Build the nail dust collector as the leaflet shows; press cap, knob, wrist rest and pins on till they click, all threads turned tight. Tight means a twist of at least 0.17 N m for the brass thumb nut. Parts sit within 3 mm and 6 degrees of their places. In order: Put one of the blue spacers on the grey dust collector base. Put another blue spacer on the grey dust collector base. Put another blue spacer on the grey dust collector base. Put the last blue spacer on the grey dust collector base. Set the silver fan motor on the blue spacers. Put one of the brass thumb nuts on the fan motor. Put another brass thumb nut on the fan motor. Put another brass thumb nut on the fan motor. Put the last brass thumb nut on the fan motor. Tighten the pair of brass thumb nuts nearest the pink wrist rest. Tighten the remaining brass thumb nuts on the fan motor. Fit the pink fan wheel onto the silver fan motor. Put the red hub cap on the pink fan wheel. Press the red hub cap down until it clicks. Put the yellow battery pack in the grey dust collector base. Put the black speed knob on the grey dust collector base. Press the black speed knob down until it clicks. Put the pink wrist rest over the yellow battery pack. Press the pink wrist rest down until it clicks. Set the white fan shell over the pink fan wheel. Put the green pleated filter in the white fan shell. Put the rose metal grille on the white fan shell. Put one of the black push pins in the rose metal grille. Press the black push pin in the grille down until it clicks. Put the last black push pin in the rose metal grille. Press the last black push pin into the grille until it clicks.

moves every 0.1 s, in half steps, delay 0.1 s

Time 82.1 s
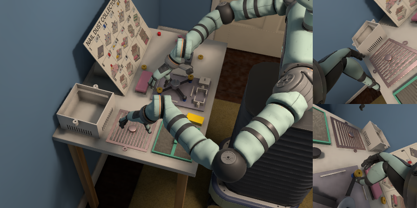C552 R506775486499600501406499465034t513516604i520562605m505563605e575731552 L484761424500600500596500470081t513510603i518411604m503410605e553710359

hold
R495502521500496500500
R485502544500490500500
R471502573499484498500
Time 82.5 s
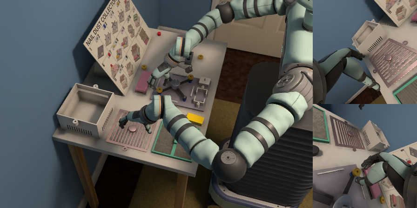C552 R504775489499600501407499463034t513516604i520562605m506563605e575731553 L484761424500600500595500470081t513510603i518411604m503410605e553710359

R460502594499480498500
R455500606499478498500
R455500606500478500500
R458504603500480500500
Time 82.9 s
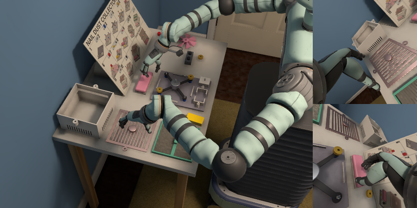C552 R495775510500600500414500450034t513516604i520562605m506563605e576726561 L484761424500600500595500470081t513510603i518411604m503410605e553710359

R462508593500480500500
R474514566500484500500
R488518536501490502500
R497512515501496502500
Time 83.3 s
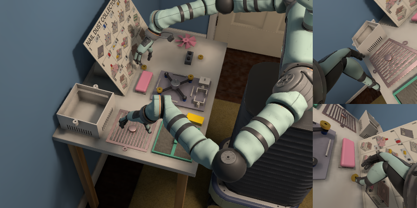C552 R488778527501600500421500439034t513516604i520562605m506563605e575724561 L484761424500600500596500470081t513510603i518411604m503410605e553709359

hold
hold
hold
hold
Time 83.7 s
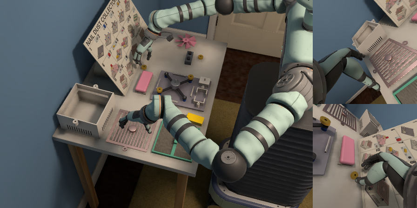C552 R487778528500600500421500438034t513516604i520562605m506563605e575725560 L484761424500600500596500470081t513510603i518411604m503410605e553709359

hold
hold
R503500501
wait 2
R501524502
R501546502t500503500i500498500m500497500
R503546501t500504500
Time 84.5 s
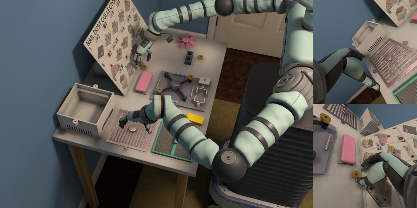C552 R487782528500600500421500438034t513516604i520562605m506563605e575725559 L484761424500600500596500470081t513510603i518411604m503410605e553709359

R502534499t500502500
R503518501t500504499i500497499m500498499
Rt499500500i500499500m499500500
Rt500499500m500501500
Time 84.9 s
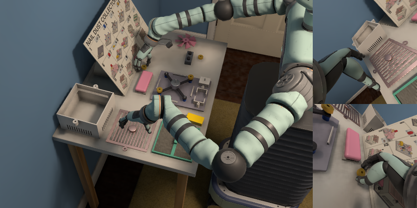C552 R487788528500600500421500438027t513520604i520560605m506560605e574728555 L484761424500600500595500470081t513510603i518411604m503410605e553709359

Rt500501500i500499500m500498500
Rt500504500i500495500m500495500
hold
Rt500504500i500496500m500495500
Rt500503500i500495500m500495500
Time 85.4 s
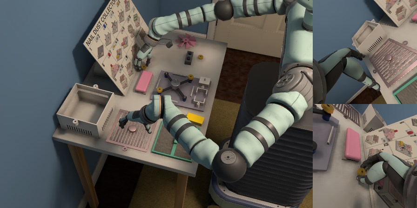C552 R487788528500600500421500438021t513522604i520556605m505556605e574728555 L484761424500600500596500470081t513510603i518411604m503410605e553709359

Rt500499500i501500500m500495500
Rt500501500i500499500m500499500
Rt501508498i499497499m500498499
Rt501515496i499494498m500496497
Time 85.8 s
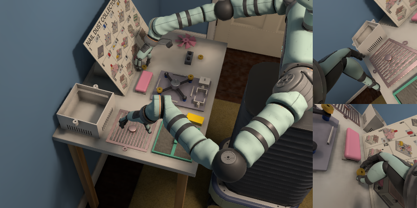C552 R487788528500600500421500438020t513521605i520555605m505553606e574728555 L484761424500600500595500470081t513510603i518411604m503410605e553709359

Rt501511497i499496498m500497498
Rt501510497i499494498m500495498
Rt501510498
hold
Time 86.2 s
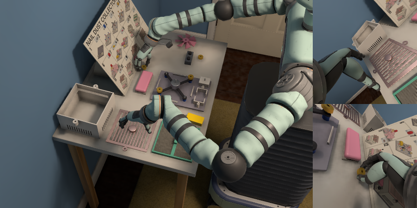C552 R487788528500600500421500438017t513524604i520554605m505553605e574728555 L484761424500600500595500470081t513510603i518411604m503410605e553709359

hold
Rt501511497
R503498501t501512497
R504484500
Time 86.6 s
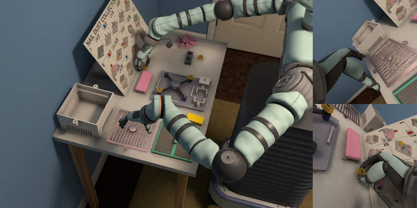C552 R487788528500600500421500438017t513524604i520554605m505553605e574728555 L484761424500600500596500470081t513510603i518411604m503410605e553709359

R510468497i499493499m500495498
R530458484500504500500t501512497
R554456470500508500500t501513496i499492498m499494498
R573464463498508501500t501514496e535486565
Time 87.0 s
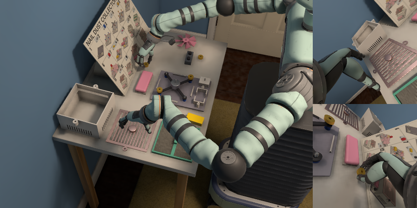C552 R491780526500600500420500440017t513524604i520554606m506553605e577727561 L484761424500600500595500470081t513510603i518411604m503410605e553709359

R578474460498508501500
R577484458497508499500
R571490459497506499500
R553502471498504501500
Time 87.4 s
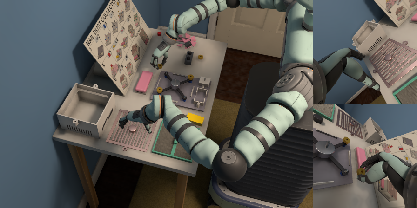C552 R507775517499600500416499445016t512524604i520554605m505552605e585725573 L484761424500600500596500470081t513510603i518411604m503410605e553710359

R532510483500504500500
R514508492499502498500
hold
hold
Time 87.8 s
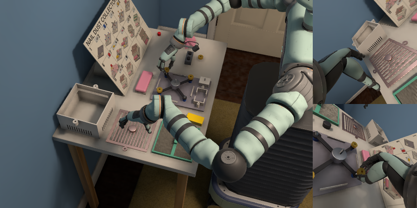C552 R513776513499600499415499447016t512524604i520554605m505552605e588727575 L484761424500600500595500470081t513510603i518411604m503410605e553710359

hold
hold
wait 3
R502502504496500497500
R502506504
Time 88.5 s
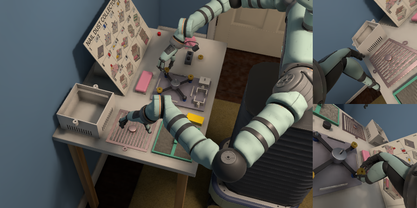C552 R513776513499600499415499447016t512524604i520554605m505552605e588727575 L484761424500600500596500470081t513510603i518411604m503410605e553710359

R501510502
R503512501
R503512501
R503512501
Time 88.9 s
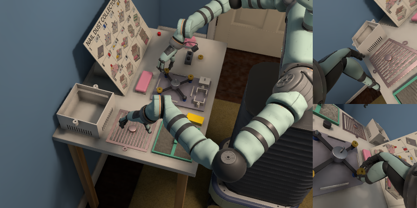C552 R513777513500600497415499447016t512524604i520554605m505552605e588728575 L484761424500600500596500470081t513510603i518411604m503410605e553710359

R503510501
R503506501
hold
R503502501
hold
Rt501510497i499494498m500496498
Rt500503500i500498500m500499500
R503500501t500499500i500501500m500501500
Rt500499500i500501500m500501500
Rt500498500i500502500m500502500
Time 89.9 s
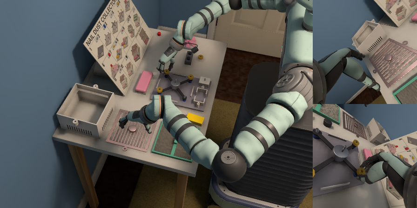C552 R513779513500600497415499447018t512523605i520555606m504553605e588729574 L484761424500600500596500470081t513510603i518411604m503410605e553710359

R503500501t500498500i500502500m500502500
R503498501t500494500i500506500m500508500
R500494500t501494500i500507500m500508500
R500490500i500505500m501507500
R503486501
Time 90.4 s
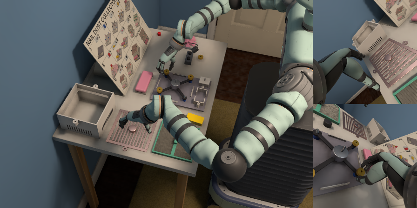C552 R513778513500600497415499447029t512518604i520561606m505560605e588728575 L484761424500600500595500470081t513510603i518411604m503410605e553710359

R503484501
R503490501t500499500
hold
hold
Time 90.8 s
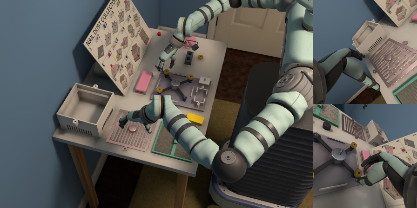C552 R513775513500600497415499447034t513516604i520563606m505563605e588727575 L484761424500600500596500470081t513510603i518411604m503410605e553710359

R504500503
R512494509
R528488521500498500500
R553494539500496500500
R574502557500494500500
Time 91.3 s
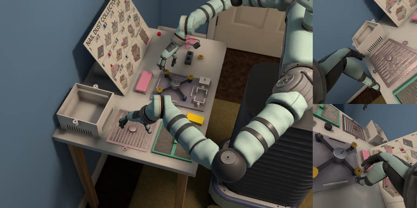C552 R515774516500600498416499446035t513516604i520563606m505563605e590726578 L484761424500600500595500470081t513510603i518411604m503410605e553710359

R584506566502494499500
R587506569502494499500
R586506567502494499500
R584506566502494499500
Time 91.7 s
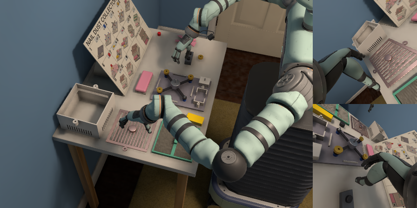C552 R532774529500600499418499443035t513516604i520563606m505563605e607722591 L484761424500600500595500470081t513510603i518411604m503410605e553710359

R582510563502494499500
R574514557502494499500
R554518541
R531518524499498498500
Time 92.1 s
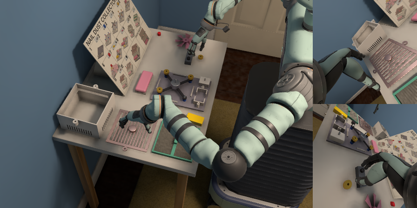C552 R550776543500600500420500439035t513516604i520563606m505563605e625713599 L484761424500600500595500470081t513510603i518411604m503410605e553710359

R513512511499498498500
R504506503
hold
hold
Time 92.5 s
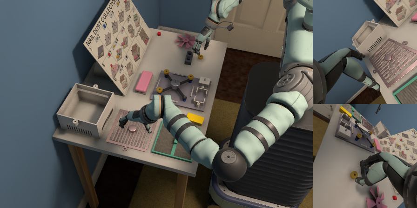C552 R554778546501600499421500438035t513516604i520563606m505563605e629712600 L484761424500600500596500470081t513510603i518411604m503410605e552710359

hold
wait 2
R501502497 L502502499
hold
hold
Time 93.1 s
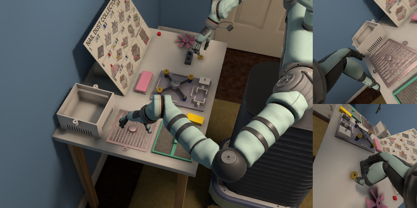C552 R554778546501600499421500438035t513516604i520563606m505563605e629712600 L484761424500600500595500470081t513510603i518411604m503410605e553710359

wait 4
R502526499501500502500
R504548500t500503500i500497500m500497500
R503546501t500504499i500496499m500498499
R502534499t500502500i500497500m500498500
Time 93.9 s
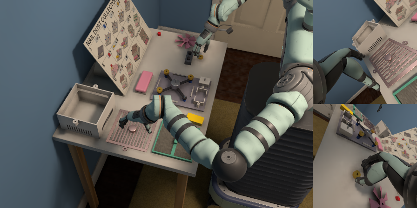C552 R554783546500600500421500438034t513516604i520563606m505563605e629715599 L484761424500600500596500470081t513510603i518411604m503410605e553710359

R502520499t500504499i500497499m500498499
Rt501508499i499495499m500496499
Rt500500501i500501500m500499500
Rt500499501i500499501m500499501
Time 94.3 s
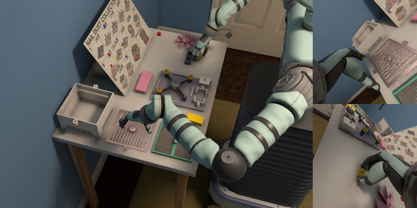C552 R554788546500600500421500438027t513520604i520559605m505560605e628718598 L484761424500600500595500470081t513510603i518411604m503410605e553710359

Rt499502501i500497501m500497501
Rt500505500i500495500m500496500
Ri500493500m500495500
Rt500501500i500498500m500495500
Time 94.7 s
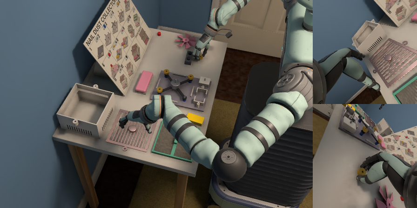C552 R554788546500600500421500438021t513523605i520556606m505557605e628718598 L484761424500600500596500470081t513510603i518411604m503410605e553710359

Rt500504499i500497499m500499500
Rt501510497i499496498m500498498
Rt502516495i499493497m500496497
Rt502517495i499492497m500494497
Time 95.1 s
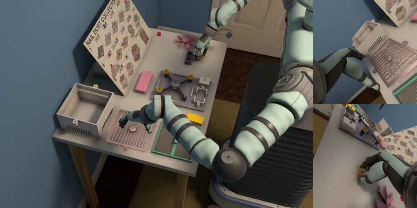C552 R554788546500600500421500438019t513523605i520554606m505555605e628718598 L484761424500600500595500470081t513510603i518411604m503410605e553710359

Rt501515496
hold
Ri498492498
hold
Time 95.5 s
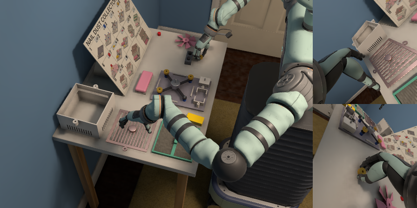C552 R554788546500600500421500438017t513525604i521554605m506555605e628718598 L484761424500600500595500470081t513510603i518411604m503410605e553710359

R502498499
R501482497
R498464488
R487456455
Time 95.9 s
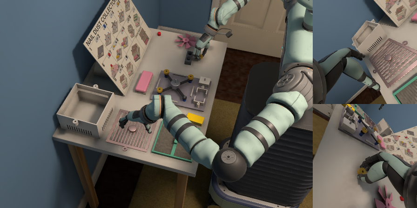C552 R554786546500600500421500439017t512525604i521554605m506555605e628717598 L484761424500600500596500470081t513510603i518411604m503410605e553710359

R476458422
R470464403
R467472397
R468476395
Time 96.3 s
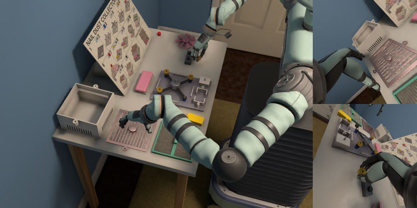C552 R549777531500600500421500438017t512525604i521554605m506555605e619721596 L484761424500600500596500470081t513510603i518411604m503410605e553710359

R470476394
R469476396498498501500
R469478396t503514495
R468480395
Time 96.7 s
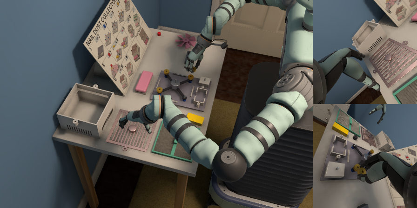C552 R541772508500600500422500438017t512525604i521554605m506555605e600728584 L484761424500600500596500470081t513510603i518411604m503410605e553710359

R469486396
R472506406
R479530423
R489538454
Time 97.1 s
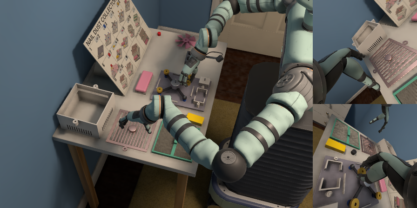C552 R535769488500600500422500438017t514525604i521555605m506555605e584732567 L484761424500600500596500470081t513510603i518411604m503410605e553710359

R498536483
R502522499
R502508504
Rt500514496i498491497
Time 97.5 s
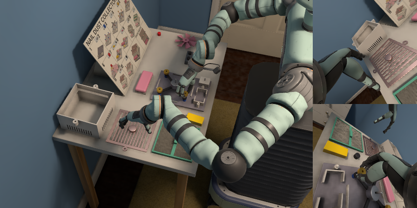C552 R532776479500600500422500438017t514525604i521555605m506555605e582736560 L484761424500600500596500470081t513510603i518411604m503410605e553710359

hold
hold
hold
R504502503
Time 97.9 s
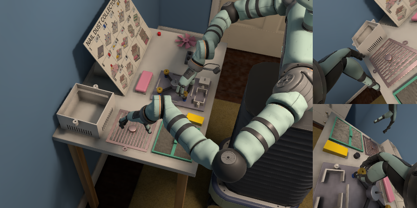C552 R532776479500600499422500438017t513525604i520554605m506555605e583736561 L484761424500600500595500470081t513510603i518411604m503410605e553710359

hold
hold
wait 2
R502500504
hold
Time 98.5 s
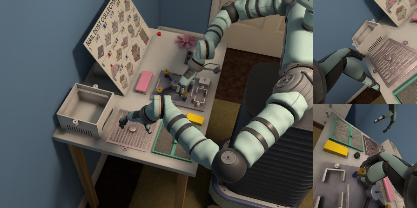C552 R532776479500600499422500438017t513525604i520554605m506555605e583737561 L484761424500600500596500470081t513510603i518411604m503410605e553710359

hold
hold
R503502501498500501500
R503502501497500499500
R503504501
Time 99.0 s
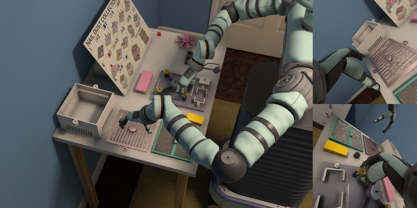C552 R532776479500600499422499438017t513525604i520554605m506555605e583737561 L484761424500600500595500470081t513510603i518411604m503410605e553710359

R503508501497500499500
R503512501
R501512502
R503512501
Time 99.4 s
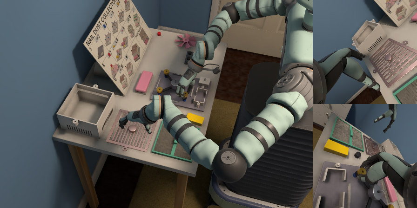C552 R532778479501600497422499438017t513525604i520554605m506555605e584738561 L484761424500600500595500470081t513510603i518411604m503410605e553710359

R503510501
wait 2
Rt502514496
Rt501507498i499496499m500497499
Rt500499500i500501500m500501500
R503498501
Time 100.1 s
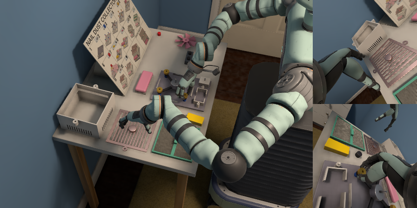C552 R532779479501600497422499438018t513525604i520555605m506555605e584738561 L484761424500600500596500470081t513510603i518411604m503410605e553710359

Rt500498500i500501500m500502500
Rt500498500i500502500m500502500
R503498501t500497500i500503500m500503500
R503494501t500493500i500507500m500507500
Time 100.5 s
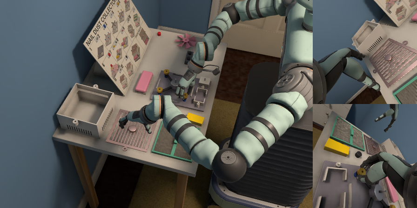C552 R532779479501600497422499438022t513523604i521557606m506558605e584738561 L484761424500600500595500470081t513510603i518411604m503410605e553710359

R501490502m500505500
R501486502i499504500
R503484501
R503490501
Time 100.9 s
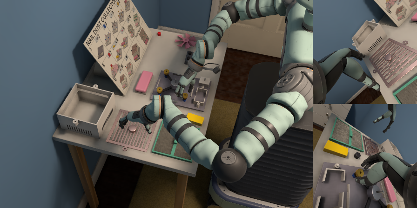C552 R532777479501600497422499438034t512517604i520563606m506563605e584737561 L484761424500600500596500470081t513510603i518411604m503410605e553710359

hold
hold
hold
hold
Li501500500m501500500
Li502500500
Lm502500500
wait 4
R494496515500490500500 L507502517t500498501i500505501m500503500
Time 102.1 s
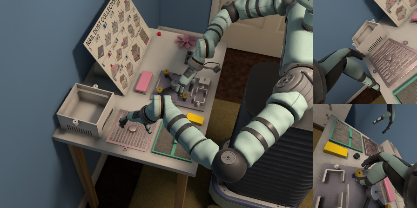C552 R532775479501600497422499438035t512516604i520563606m506563605e583736561 L484761424500600500596500470081t513510603i520411604m505410605e553710359

R485490531501478502500 L513506536500496500500t500492501i500511501m500508500
R475484550503464501500 L522510561500492500500t500488501i500514501m500512500
R466478566502452499500 L528512580501490502500t500488501i500512500m500512500
R460474574500446500500e496454530 L532514588499490503500i500511500m500512500
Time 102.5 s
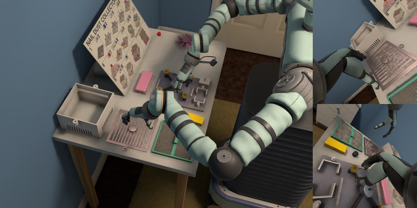C552 R529773485501600499433500426035t512516604i520563606m506563605e582731566 L487762431501600500596500473073t513505604i520421606m505418605e550713362

R459474575501444502500 L532514588498490501500t500494499i500511500m500512500
R460478574501442502500 L532514588500490500500t500497498i500504500m500512500
R462486573501442502500 L532514588500490500500t500494499i500505500m500505500
R466510564501446502500 L532514588500490500500t500490500i500503500m500505500
